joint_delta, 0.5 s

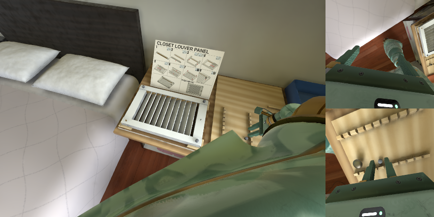R joints -43 38 35 87 91 -77 -57, 135 -570 868, 19 16 -97, 66 -75 1, 28. L joints 113 -22 79 95 -62 -134 -28, 391 413 1369, 0 0 -100, 0 -100 0, 110. Torso joints 491. Base. Head -28 56. Camera 88 -33 1517, 49 -26 -83, -47 -88 0

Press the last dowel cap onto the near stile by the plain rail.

R549488471414493518394500 L502500500499499499501500 T499 B500500500
